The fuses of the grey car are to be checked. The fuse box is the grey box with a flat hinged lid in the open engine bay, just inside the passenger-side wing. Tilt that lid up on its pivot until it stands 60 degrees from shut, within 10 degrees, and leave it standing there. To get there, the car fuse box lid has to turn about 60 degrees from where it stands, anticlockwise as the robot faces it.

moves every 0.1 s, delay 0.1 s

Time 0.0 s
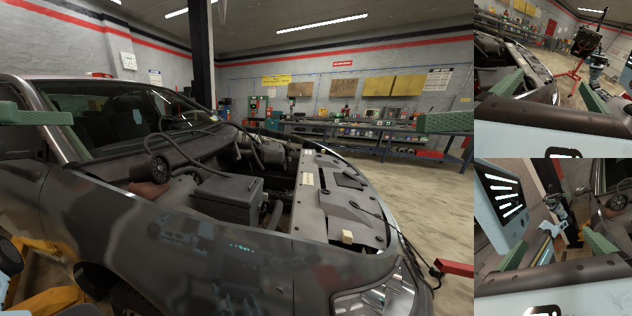C520 R548499276400507505506522597110e614564240 L437501302589507544545485412110e376571299

hold
L504502504
L510505511500500500494
L519510522
L527514531500500500496
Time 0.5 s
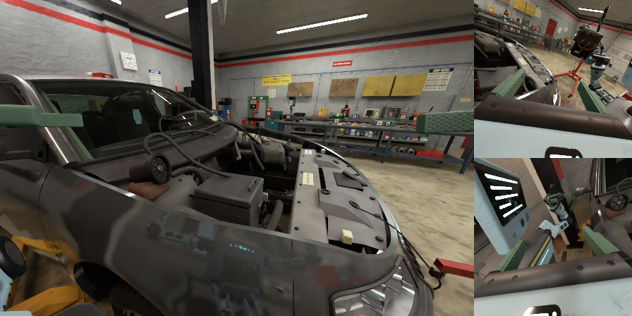C520 R548499276400507505506522597110e614564240 L440503306589507544545485412104e377572300

L532517536499500500500
L533518537499499501495
L533519538499499501500
L532519538499499501495
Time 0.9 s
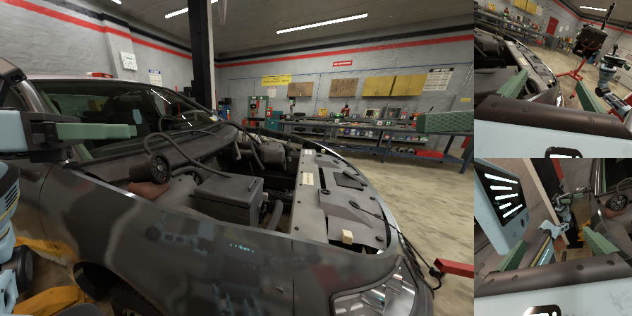C520 R548499276400507505506522597110e614564240 L455510321589509545546485412095e380578300

L532519538498498502500
L532519538498498502494
L533520538498498503500
L533520537497498503495
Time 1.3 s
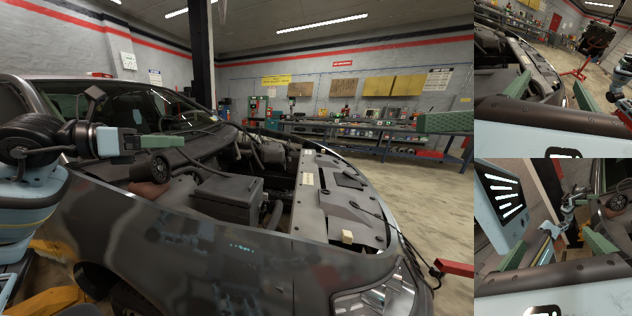C520 R548499276400507505506522597110e614564240 L469519338588513546548484414084e379577300

L529519535496497503500e495470505
L524517532497497503500e510488515
L522516529497497503493e524505524
L525518532496497504500e533510528
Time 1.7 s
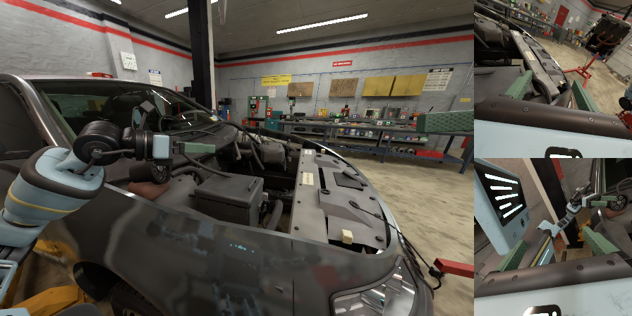C520 R548499276400507505506522597110e614564240 L481527352585519548552483416073e379568303

L528523536494496506493e538510529
L530523537494495507500
L530526537493494508492
L529527537492493510500
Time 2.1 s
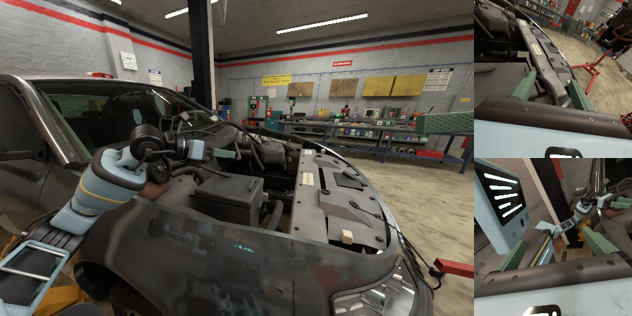C520 R548500276400507505506522597110e614565240 L494538367580532551558481421059e395572316

L527529536490493511493
L523528533489492512500
L520527530489492513495
L517524525489492513500
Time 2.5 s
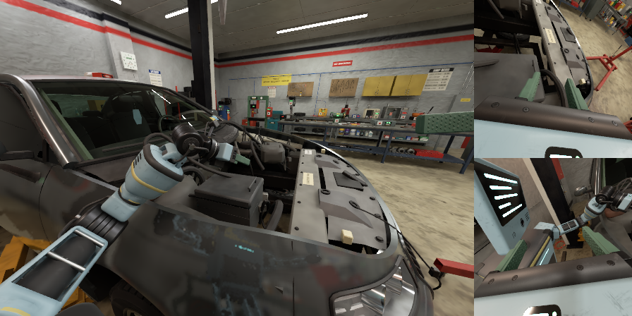C520 R548500276400507505506522597110e614565240 L506550382567552553569482430045e413571325

L514524522489491512500
L510522518489491512500
L508521515489492513500
L506518512489492513500
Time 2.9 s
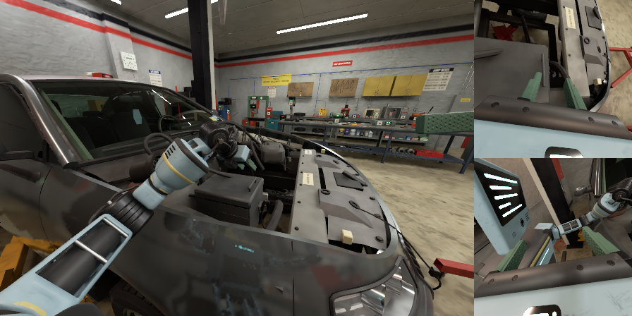C520 R548500276400507505506522597110e614565240 L511559390551570550579485441045e429566329

L505518509489492512500
L504517507489492512500
L502515506490493512500
L501511504492495510500
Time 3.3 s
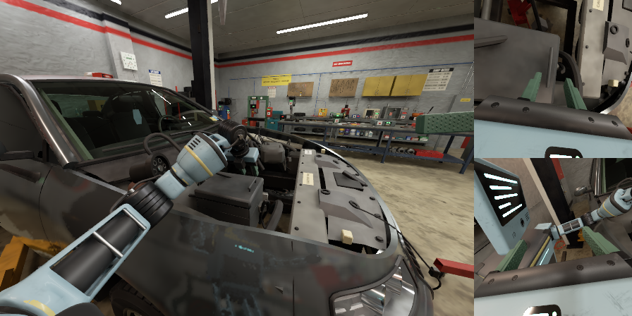C520 R548500276400507505506522597110e614565240 L513567395528587541589493454045e442559331

L500508502495496507500
L499504500497498503500
L499501500499499501500
hold
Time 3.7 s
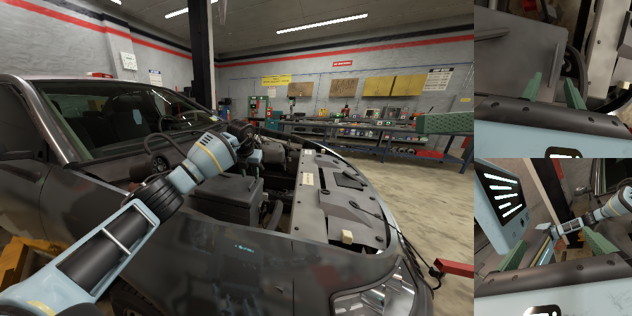C520 R548500276400507505506522597110e614565240 L513570395518591536591498459045e450555330

hold
L502505502500500500496
L502512505500499499491
L503519507500498499500
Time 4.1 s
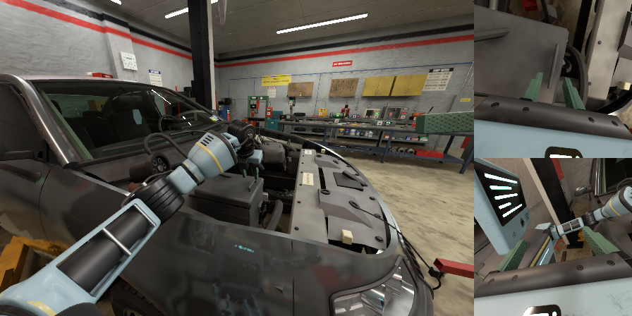C520 R548500276400507505506522597110e614565240 L513572396518591536591498460036e450555330

L503521508499498499496
L504521508
L504519508
L503514505
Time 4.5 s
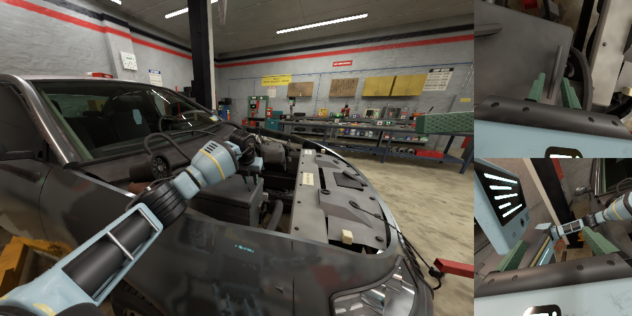C520 R548500276400507505506522597110e614565240 L514579399518592536592497462032e452558330

L502510503
L501504502
L500501501500499500497
L500499500500499500497
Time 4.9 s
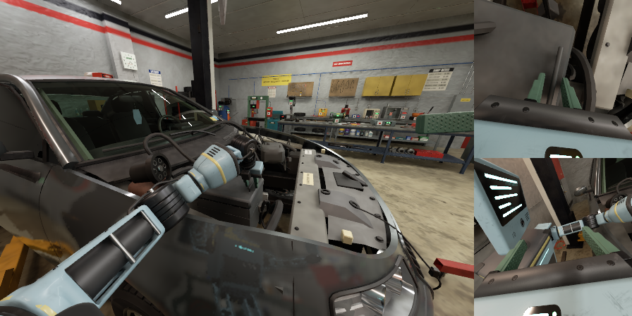C520 R548500276400507505506522597110e614565240 L516584401518592536592497461030e453559330

L500500500500500500471
hold
hold
hold
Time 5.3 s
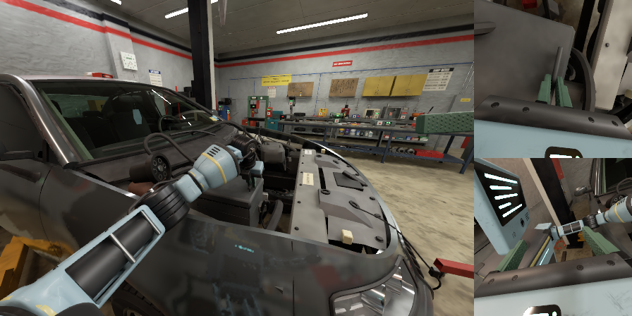C520 R548500276400507505506522597110e614565240 L516584401518591536592497462010e453559330

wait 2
L498496501
L496491501
L493482503501499500500
L490474504502499500500
L487469506503499500500
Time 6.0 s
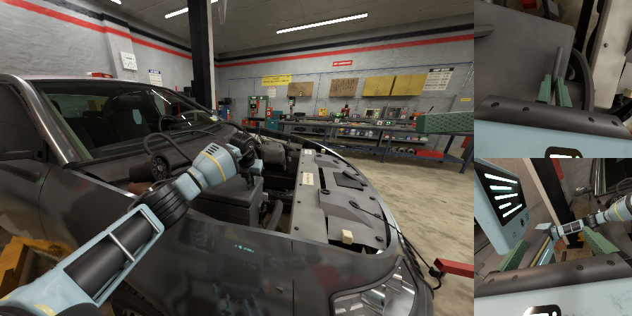C520 R548500276400507505506522597110e613564240 L515581401519591536592496461010e453558330

L484467507502499500500
L481466508503499500500
L479467509503499499500
L477469510504499499500
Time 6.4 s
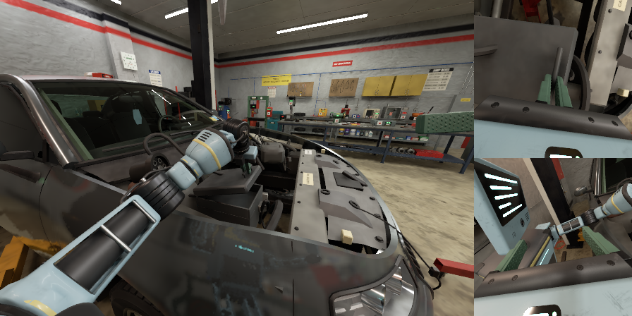C520 R548500276400507505506522597110e613565240 L509567404520590539592497461010e450551330

L475471511504499499500
L473472512504499499500
L471474513504499500500
L470476513505499500500
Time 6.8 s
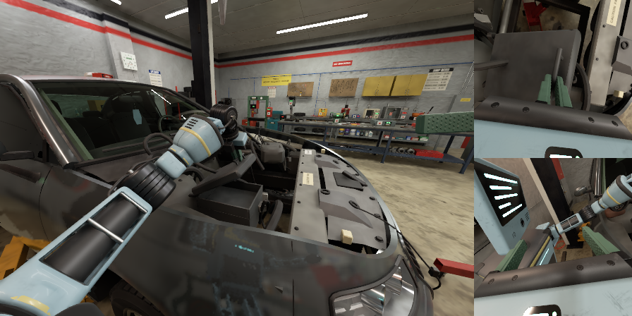C520 R548500276400507505506522597110e613565240 L499554408522587544592496461010e445545331

L468478514505499500500
L467481515505499499500
L466483515505499499500
L468486514505499500500
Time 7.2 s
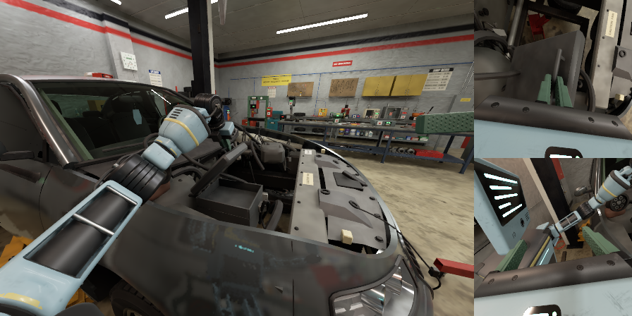C520 R548500276400507505506522597110e613565240 L489546412523584548592497461010e439540330

L471490513505499500500e489499500
L478494510
L485497506502499500500
L492499504
